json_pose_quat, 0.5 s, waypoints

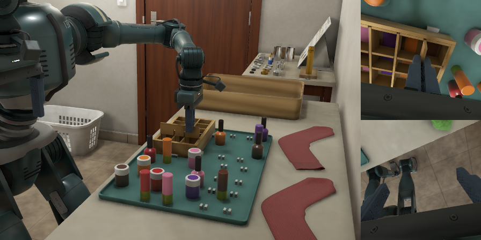R 310 -301 270, 0 0 -100, 0 -100 0, 110. L 380 271 81, 0 0 -100, 17 -99 0, 3. Base. Camera 886 -786 520, -43 84 -33, 89 46 2
{"right": {"position": [0.310, -0.301, 0.270], "rotation": [0.000, -1.000, 0.000, 0.000], "gripper": 0.110}, "left": {"position": [0.380, 0.271, 0.081], "rotation": [0.000, -0.996, -0.085, 0.000], "gripper": 0.003}, "base": [0.000, 0.000, 0.000]}

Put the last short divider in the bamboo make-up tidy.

{"left": {"position": [0.381, 0.270, 0.068], "gripper": 0.000}}
